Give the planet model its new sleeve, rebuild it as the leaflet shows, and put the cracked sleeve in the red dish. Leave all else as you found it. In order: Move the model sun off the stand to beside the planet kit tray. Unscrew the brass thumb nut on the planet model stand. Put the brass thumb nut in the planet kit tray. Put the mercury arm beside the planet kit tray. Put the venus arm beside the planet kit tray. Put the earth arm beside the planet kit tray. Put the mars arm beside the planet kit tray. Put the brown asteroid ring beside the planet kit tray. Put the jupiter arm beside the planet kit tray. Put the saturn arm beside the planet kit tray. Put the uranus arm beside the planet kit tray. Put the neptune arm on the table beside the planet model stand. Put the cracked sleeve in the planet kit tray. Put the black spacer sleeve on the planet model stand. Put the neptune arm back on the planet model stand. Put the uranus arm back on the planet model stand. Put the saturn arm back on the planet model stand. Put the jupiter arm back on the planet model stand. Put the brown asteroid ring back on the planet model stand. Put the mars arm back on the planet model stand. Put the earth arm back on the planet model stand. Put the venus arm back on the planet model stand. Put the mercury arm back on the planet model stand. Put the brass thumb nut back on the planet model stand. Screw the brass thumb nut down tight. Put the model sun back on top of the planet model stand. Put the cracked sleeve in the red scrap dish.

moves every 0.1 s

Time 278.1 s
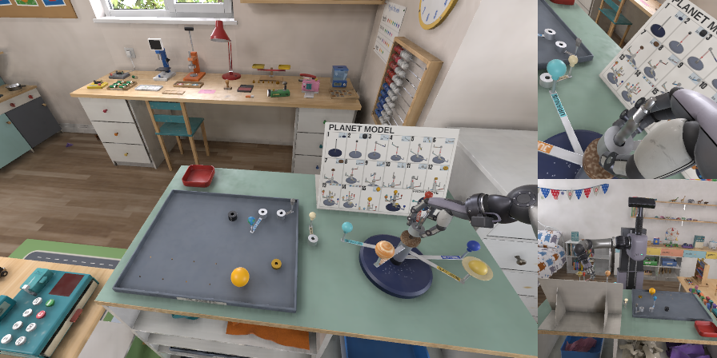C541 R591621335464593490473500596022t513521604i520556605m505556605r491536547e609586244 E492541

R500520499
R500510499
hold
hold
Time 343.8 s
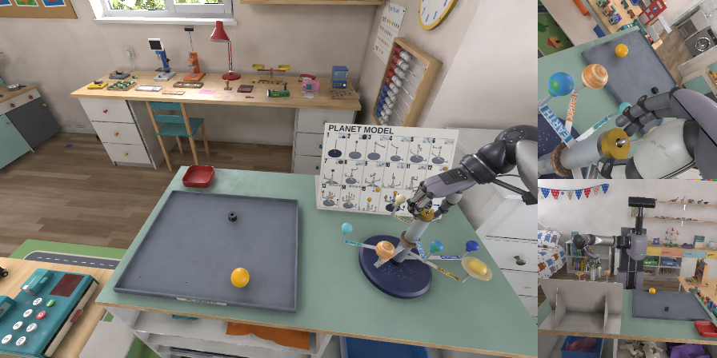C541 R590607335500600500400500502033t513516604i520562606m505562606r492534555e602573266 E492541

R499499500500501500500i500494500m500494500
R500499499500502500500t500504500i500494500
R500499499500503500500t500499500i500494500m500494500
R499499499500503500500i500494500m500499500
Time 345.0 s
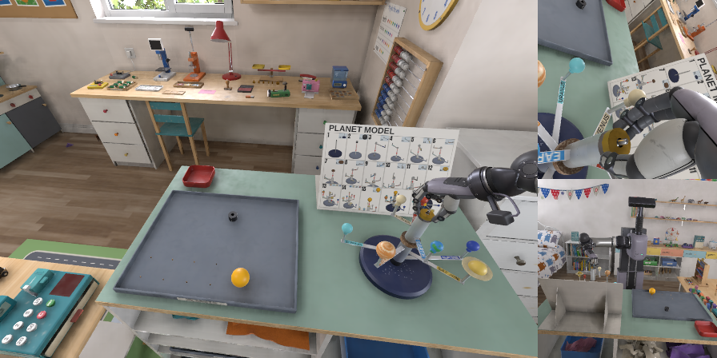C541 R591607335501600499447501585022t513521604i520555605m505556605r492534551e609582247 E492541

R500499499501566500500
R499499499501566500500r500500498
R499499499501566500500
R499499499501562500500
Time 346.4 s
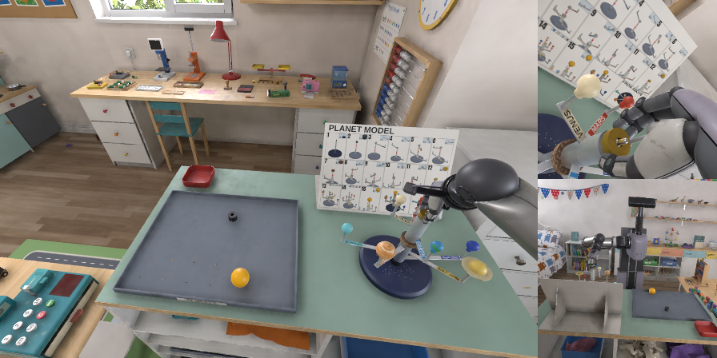C541 R591607334500600499543500590025t512519604i520557606m505558606r492535547e609582246 E492541

R499499499500439500500t500496500i500503500m500504500
R499499499501435501500t500497500i500505500m500505500r500499503
R499498500501434501500m500504499r500499505
R499499501501433500500i500502500m500502500r500500506
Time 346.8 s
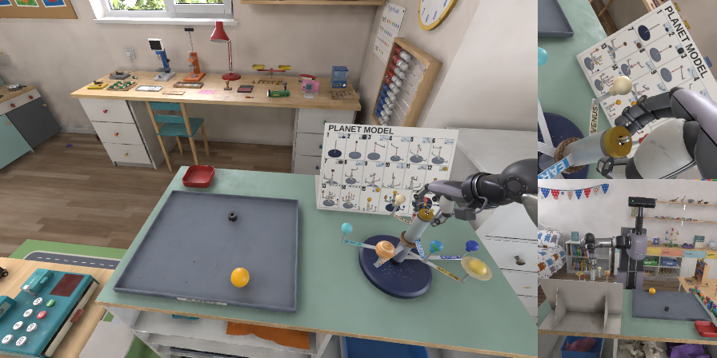C541 R590607334500600499468501595033t512516604i520562606m505562605r492534550e609584243 E492541

R499499501501433500500r500500505
R499499501501433500500m500499500
R499498500501433501500r500500502
R498498500501436501500
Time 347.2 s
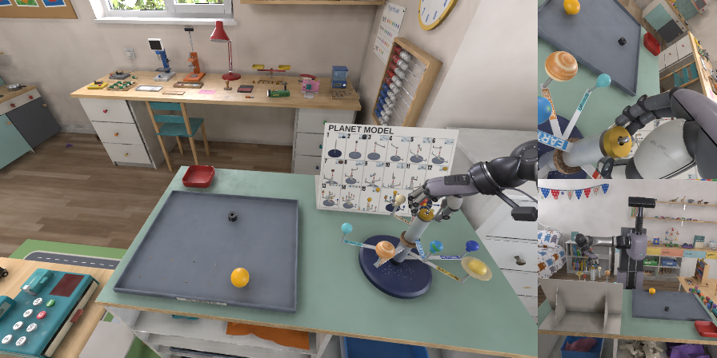C541 R591607334501600499408501540034t512516604i520563606m505563605r492534555e606577256 E492541

R498498500500456501500
R498499500500478500500
hold
hold
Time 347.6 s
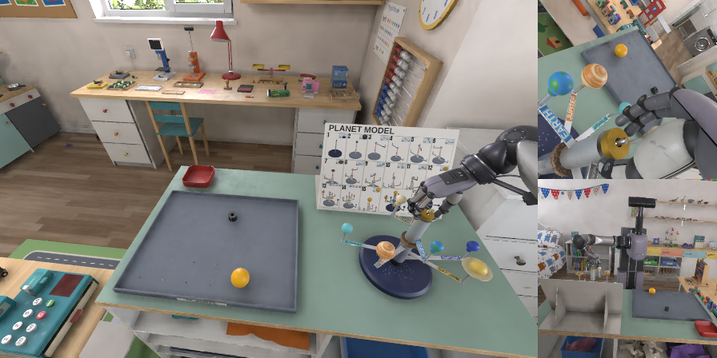C541 R590607334499600500400499502034t512516604i520563606m505562605r492534555e602573265 E492541

hold
R499499500500501499500t500504500i500494500m500496500
R499499500500502499500t500505500m500495500
R499499500500503500500i500494499
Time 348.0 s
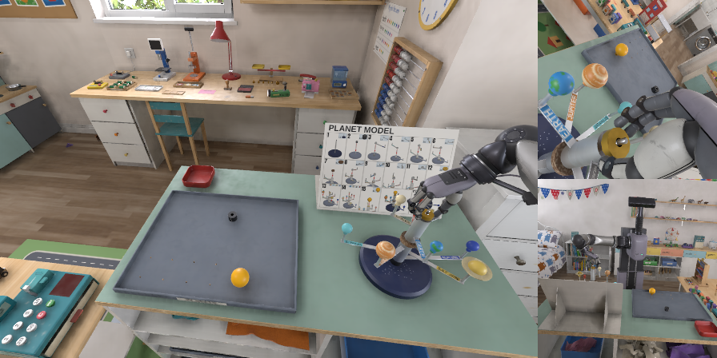C541 R591607334500600500400500503028t512518604i520559606m505560605r492534555e602573265 E492541

R499499499500503500500t500504500i500493499m500495500
R499499499500503500500t500499500i500494500m500495500
R499499499500506500500t500501500i499500500m500499500
R499500499500525500500t501508498i499497499m500497498r500500499
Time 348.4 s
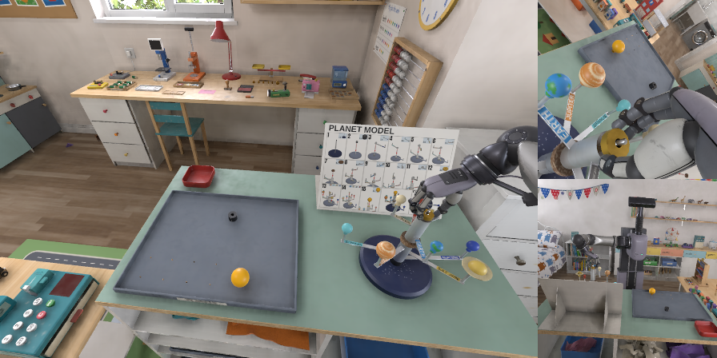C541 R591606334500600500400500507025t512518605i521555606m505556606r492534555e603573264 E492541

R500500499500545500500t502517495i498494497m500495497r500500497
R500500499501560500500t502521494i499491497m500492497
R499499499501564500500t503518495m500492497
R499499500501565500500i498489497m500491497r500500498
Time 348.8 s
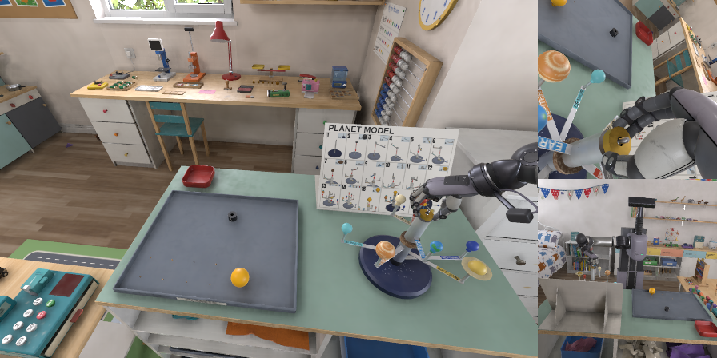C541 R591607335501600499424501565021t511523604i521556605m505557605r492534553e608580250 E492541

R499499500501565500500m500490497r500500498e506514470
R499499500501566500500r500500498
R499499499501566500500t503517495r500500498
R499499500501566500500
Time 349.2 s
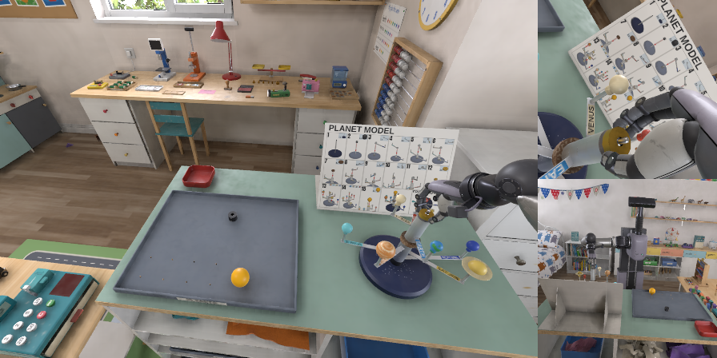C541 R591607335501600499495501600021t512522604i520556605m505556605r492534550e610584242 E492541

R499499500501562500500r500501498
R499499500501544500500
hold
Rt502515496i499491498m499493497r500501498
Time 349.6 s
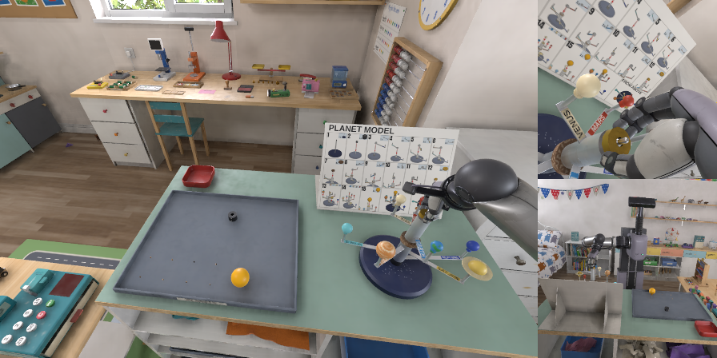C541 R591607335500600500551500586021t512522604i520556605m505556605r492535549e609582247 E492541

R499499499500501500500t502512497i499493498m499494498
hold
Rt502509498i499494498m500496498
R499499499500499500500t501503500i500498500m500498500
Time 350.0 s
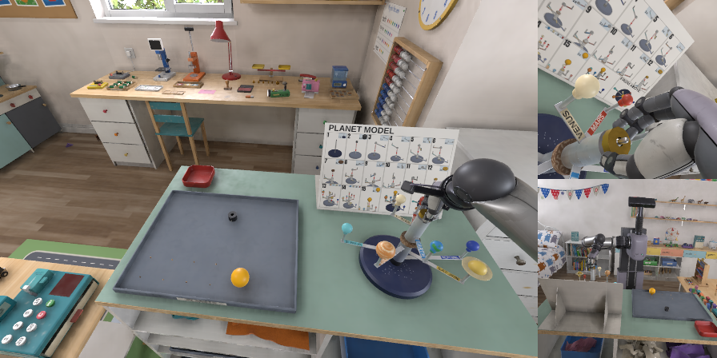C541 R591607335500600500552500586022t512522604i520556605m505556605r492536547e609582247 E492541

R499499499500494500500t500499500i500501500m500501500r500500501
R499499499499475500500t500498500i500502500m500502500
R499499499499454500500t500497500i500503500m500503500
R499499500500440500500t500496500i500504500m500504500
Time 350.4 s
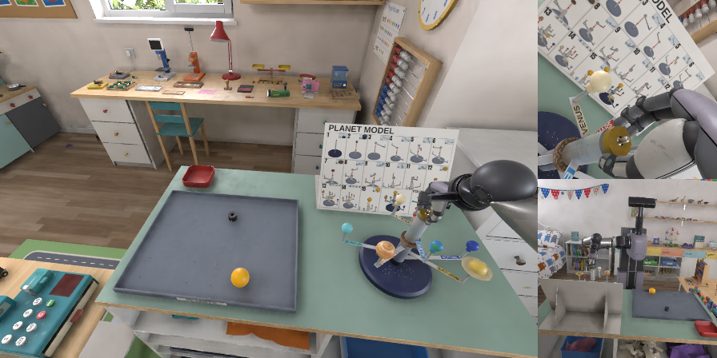C541 R590607334500600499518501598027t512519604i521559606m504559605r492536548e609583244 E492541

R499499500501435500500
R499499500501434501500i500503500r500499501
R499499501501433501500m501501500r500499504
R499499501501433500500i499501500r500498505
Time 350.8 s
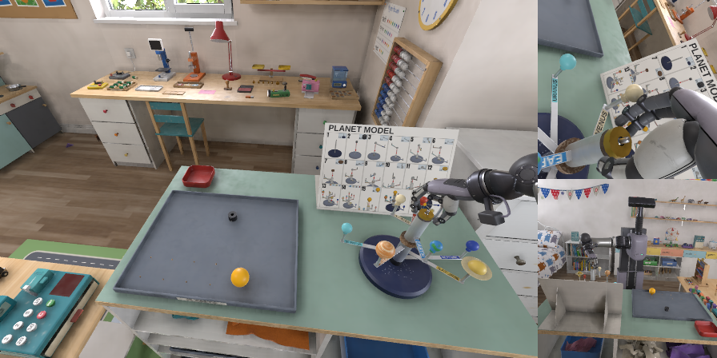C541 R591607334500600499440501580033t512517604i521562606m505562605r492535550e609583245 E492541

R499499501501433500500r500499505
R499498500501433500500r500499504
R498498500500437501500r500500503
R498498500501456501500
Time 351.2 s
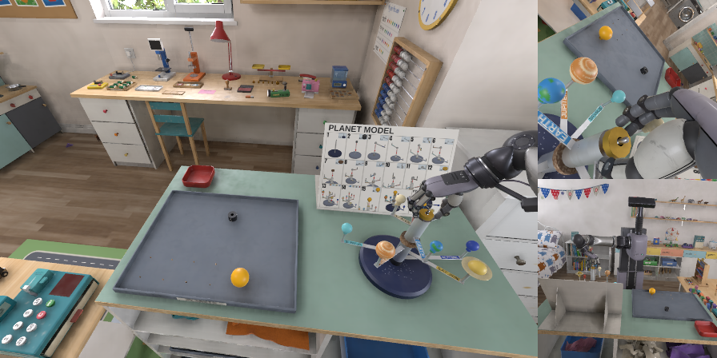C541 R591607334500600500401500513033t512516604i520563606m505562605r492534555e605575261 E492541

R498499500
hold
R499499498500499499500
R499499499
